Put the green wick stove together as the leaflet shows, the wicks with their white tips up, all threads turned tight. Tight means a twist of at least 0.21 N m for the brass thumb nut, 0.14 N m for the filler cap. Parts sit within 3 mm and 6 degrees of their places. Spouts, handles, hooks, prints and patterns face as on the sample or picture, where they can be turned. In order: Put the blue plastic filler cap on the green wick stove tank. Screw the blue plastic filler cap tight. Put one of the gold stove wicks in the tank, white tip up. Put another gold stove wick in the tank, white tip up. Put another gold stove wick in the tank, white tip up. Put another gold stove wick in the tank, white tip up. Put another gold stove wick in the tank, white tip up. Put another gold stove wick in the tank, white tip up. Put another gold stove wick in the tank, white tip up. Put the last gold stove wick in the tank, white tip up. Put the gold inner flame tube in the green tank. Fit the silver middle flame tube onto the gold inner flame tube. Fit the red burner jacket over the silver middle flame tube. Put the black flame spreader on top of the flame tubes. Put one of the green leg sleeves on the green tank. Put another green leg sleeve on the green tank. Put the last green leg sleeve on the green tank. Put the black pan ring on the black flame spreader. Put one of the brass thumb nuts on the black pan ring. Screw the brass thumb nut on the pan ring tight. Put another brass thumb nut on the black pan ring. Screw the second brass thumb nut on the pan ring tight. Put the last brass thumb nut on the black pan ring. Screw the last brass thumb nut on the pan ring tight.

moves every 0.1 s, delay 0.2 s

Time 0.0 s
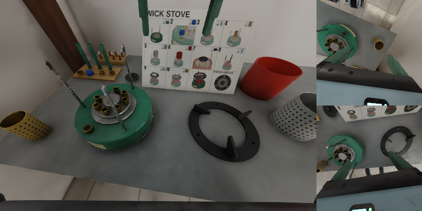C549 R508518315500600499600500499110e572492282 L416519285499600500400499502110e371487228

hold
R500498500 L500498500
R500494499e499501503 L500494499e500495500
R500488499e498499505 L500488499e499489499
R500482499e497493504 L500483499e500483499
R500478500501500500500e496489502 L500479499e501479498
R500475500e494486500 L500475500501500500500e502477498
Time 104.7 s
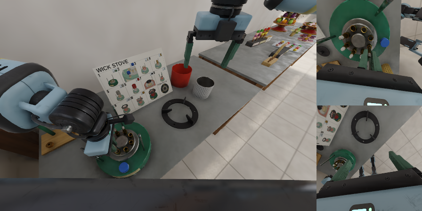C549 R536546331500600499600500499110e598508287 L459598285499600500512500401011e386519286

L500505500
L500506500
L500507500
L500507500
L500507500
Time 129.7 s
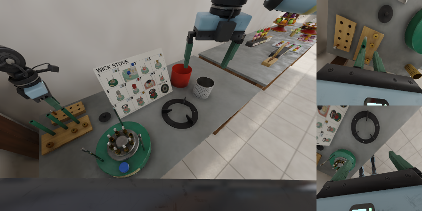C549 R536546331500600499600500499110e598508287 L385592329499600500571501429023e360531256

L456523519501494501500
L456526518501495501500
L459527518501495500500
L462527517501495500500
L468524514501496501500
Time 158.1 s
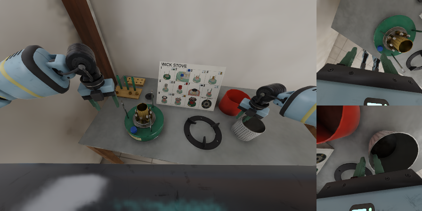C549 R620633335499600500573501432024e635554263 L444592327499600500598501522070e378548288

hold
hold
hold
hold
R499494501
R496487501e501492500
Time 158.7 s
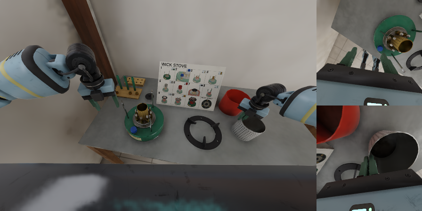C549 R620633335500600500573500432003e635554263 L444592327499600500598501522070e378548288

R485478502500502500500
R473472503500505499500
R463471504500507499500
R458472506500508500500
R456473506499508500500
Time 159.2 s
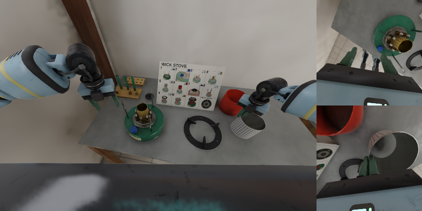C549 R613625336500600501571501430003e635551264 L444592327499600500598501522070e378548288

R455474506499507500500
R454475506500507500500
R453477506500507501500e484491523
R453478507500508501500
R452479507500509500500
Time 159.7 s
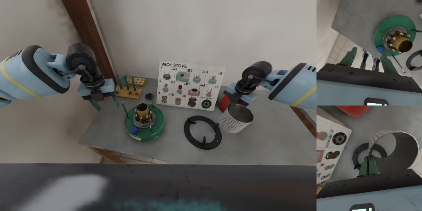C549 R589610339500600500560500420003e630548273 L444592327499600500598501522070e378548288

R451480507500509500500
R452481506500509500500
R452482506500510500500
R451482507500510500500
R451483507500509500500e465489524
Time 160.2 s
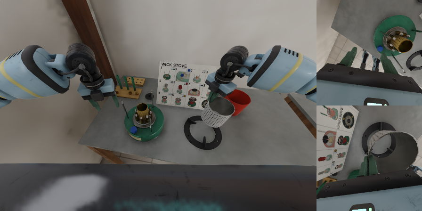C549 R563599343500600500546500411003e617544287 L444592327499600500598501522070e378548288

R451484507500509500500
R451484507500509500500
R451485506500509500500
R451485507500510500500
R450486507500511501500
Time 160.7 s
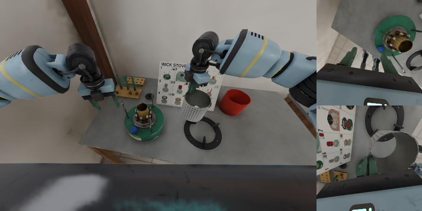C549 R536590347500600500529500404003e598539300 L444592327499600500598501522070e378548288

R449487507500509501500
R449488507500507500500
R449491507500507500500
R449494507501508500500
R451496507501509500500
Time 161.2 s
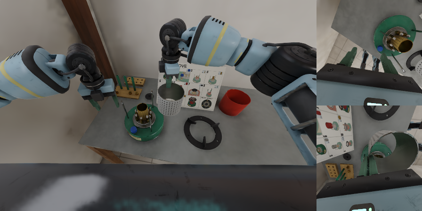C549 R508583351500600500511500401003e572535308 L444592327499600500598501522070e378548288

R455499506500509500500
R463504505500507500500
R473507504500504500500
R485509503500502501500
R495509501
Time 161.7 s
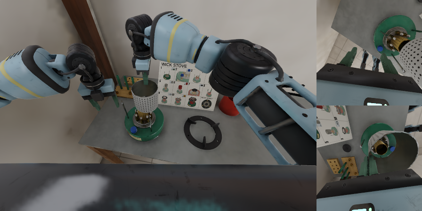C549 R483582354500600500496500400003e543534306 L444592327499600500598501522070e379548288

R501506500500500500500
R501502500
hold
hold
hold
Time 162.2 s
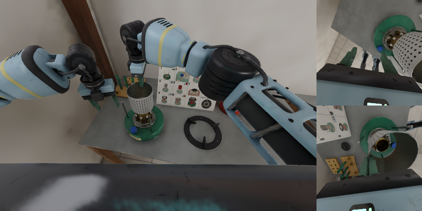C549 R479585355500600500494500400003e538536305 L444592327499600500598501522070e378548288

hold
R499504499
R498510497
R499520497
R500528499
R500534500
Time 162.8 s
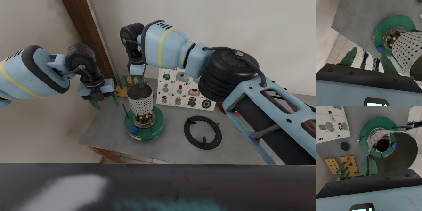C549 R478588355500600500494500400003e538537305 L444592327499600500598501522070e378548288

R500534500
R500530499
R500525499
R501517500
R501509500
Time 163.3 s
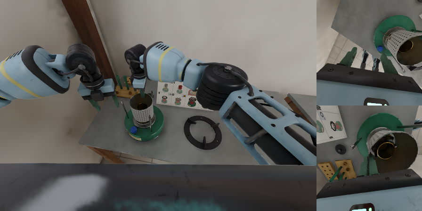C549 R478605354500600500494500400003e539546306 L444592327499600500598501522070e378548288

R500504500
hold
hold
hold
hold
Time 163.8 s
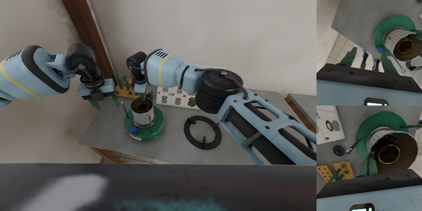C549 R479610354500600500494500400003e538549305 L444592327499600500598501522070e378548288

R500499499
R500500499
R500502499
R500504500
R500505500
R500505500
R500505500
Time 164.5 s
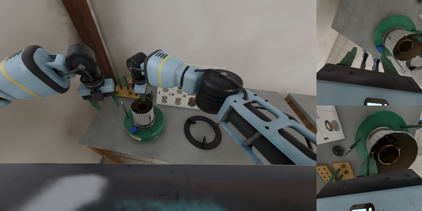C549 R479611354500600500494500400003e539549305 L444592327499600500598501522070e378548288

R500505500
R500505499
R500506499
R500500500
hold
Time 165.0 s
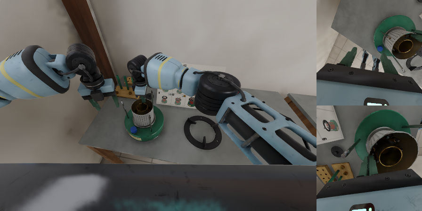C549 R479613354500600500494500400003e538551305 L444592327499600500598501522070e378548288

R500499500
hold
hold
hold
R500500500500500500513
hold
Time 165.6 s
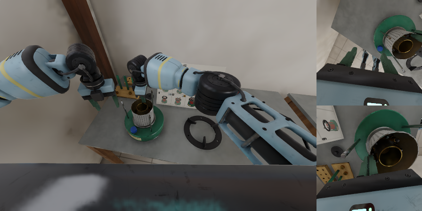C549 R478613354500600500494500400003e538551305 L444592327499600500598501522070e378548288

hold
hold
hold
R500495500
R500489499
R500482500
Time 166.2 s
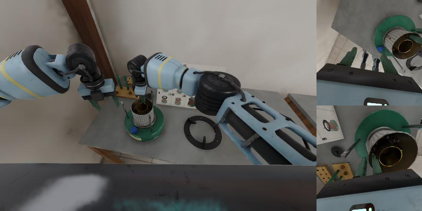C549 R478613354500600500494500400016e538551305 L444592327499600500598501522070e378548288

R500478500500500500508
R508481496
R519490491
R532498485
R542503479
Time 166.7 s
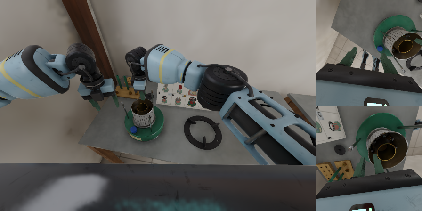C549 R480604353500600500494500400024e542546306 L444592327499600500598501522070e379548288

R547505477
R550506477
R551506480
R552506484
R553507488
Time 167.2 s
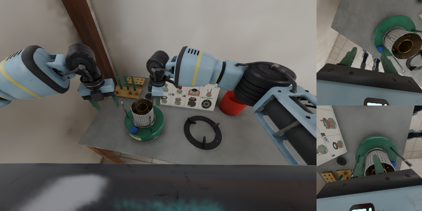C549 R502605343500600501494501400024e572546308 L444592327499600500598501522070e378548288

R554507490
R555506493
R554506496
R554507497
R554506498e537498475
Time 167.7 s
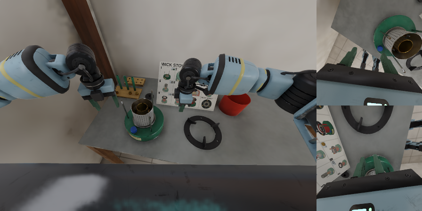C549 R531608336500600500494500400024e599547300 L444592327499600500598501522070e378548288

R555506500
R554506502500500499500
R554506504
R554506506
R554506508
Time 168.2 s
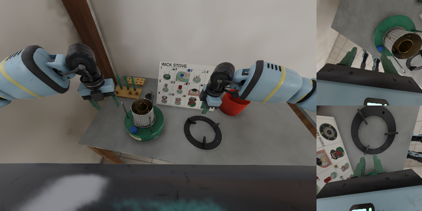C549 R561612335500600500494500400024e619547285 L444592327499600500598501522070e378548288

R554506510
R553505512e511498486
R552506514e507498490
R551505517e504500495
R551505518
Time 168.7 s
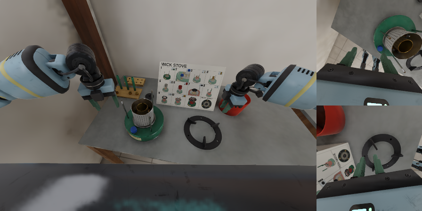C549 R590615340500600500494500400024e629548274 L444592327499600500598501522070e378548288

R550506520
R547504522
R541505520
R534504518
R523503514500500499500
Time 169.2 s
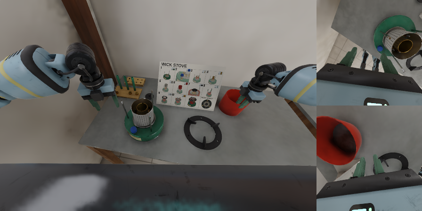C549 R618618350500600500494500400024e629549274 L444591327499600500598501522070e378548288

R514502509
R507500504
hold
R500500500
hold
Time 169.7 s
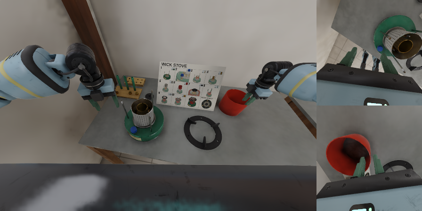C549 R630619356501600500494500400024e624551280 L444592327499600500598501522070e378548288

hold
R499505499
R499510499
R499515499
R499516500
R499514500
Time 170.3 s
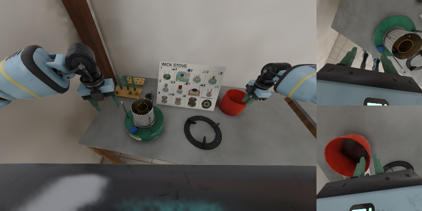C549 R630621356501600500494500400024e624552280 L444592327499600500598501522070e378548288

R500510500
R500505500
hold
hold
R500500500500500500476
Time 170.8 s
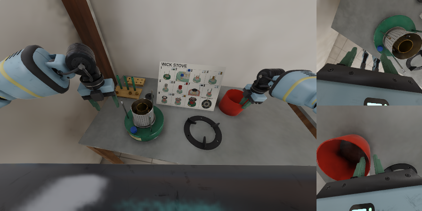C549 R630628355501600500494500400024e623554280 L444592327499600500598501522070e378548288

hold
hold
hold
hold
hold
